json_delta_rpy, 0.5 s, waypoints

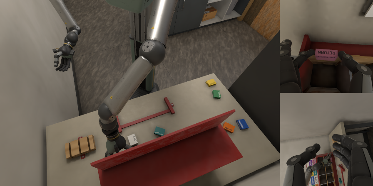R 500 -253 175, 93 33 -18, -16 -7 -98, 30, tips 0 -24 144, 23 23 146, 0 23 147, -23 23 147. L 730 379 70, 38 46 -81, -77 64 0, 57, tips 0 38 145, 23 -86 142, 0 -36 147, -23 -88 141. Base. Camera 764 523 858, -44 -30 -85, -52 85 -2

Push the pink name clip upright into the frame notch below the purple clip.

{"right": {"position": {"x": 0.2, "y": 0.3, "z": 0.0}, "grip": 0.24, "thumb": {"thumb_x": 0.0, "thumb_y": -0.4, "thumb_z": 0.2}, "index": {"index_x": 0.0, "index_y": 0.4, "index_z": 0.1}, "middle": {"middle_x": 0.0, "middle_y": 0.7, "middle_z": 0.2}, "ring": {"ring_x": 0.0, "ring_y": -0.4, "ring_z": -0.1}}, "left": {"position": {"x": -11.6, "y": -12.9, "z": -0.1}, "rotation": {"roll": -0.1, "pitch": 0.0, "yaw": 0.1}, "grip": 0.64, "thumb": {"thumb_x": 0.0, "thumb_y": 14.8, "thumb_z": 0.1}, "index": {"index_x": 0.0, "index_y": -15.7, "index_z": -11.5}, "middle": {"middle_x": 0.0, "middle_y": -7.9, "middle_z": 0.0}, "ring": {"ring_x": 0.0, "ring_y": -11.4, "ring_z": -8.7}}}
